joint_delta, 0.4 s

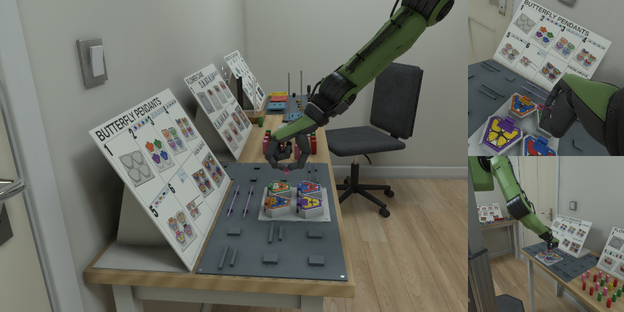R joints -37 39 91 -13 62, 289 -402 76, 17 13 -98, 91 -39 11, 1, tips 17 35 106, 19 56 107, 7 45 63, -10 42 56. Torso joints 907. Base. Camera 658 392 421, -28 -90 -32, -95 31 -6

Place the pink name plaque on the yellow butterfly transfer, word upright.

R526382532382419499t501503498i500496498m500499501r500500500 B500500500
